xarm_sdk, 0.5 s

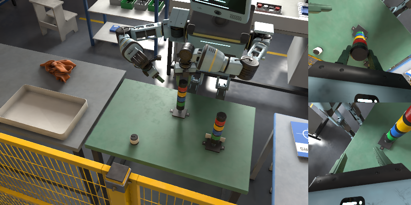R 343 -279 1003, -40 43 -81, 73 69 0, 78. L 408 -119 1050, 1 0 -100, -38 93 -1, 49. Base. Camera 1543 65 2063, -67 -21 -72, -30 95 1
right.set_servo_cartesian([343.1, -278.7, 1002.8, -180.0, -36.0, 133.4])
right.set_gripper_position(604)
left.set_servo_cartesian([408.5, -118.9, 1050.3, -179.5, 0.6, -157.8])
left.set_gripper_position(377)
base.move(0.0, 0.0, 0.0)

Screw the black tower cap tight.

right.set_servo_cartesian([343.4, -278.9, 1002.6, -180.0, -36.0, 133.4])
left.set_servo_cartesian([409.2, -119.7, 1050.2, -180.3, 0.3, -215.1])
left.set_gripper_position(269)
base.move(0.1, 0.0, 0.0)
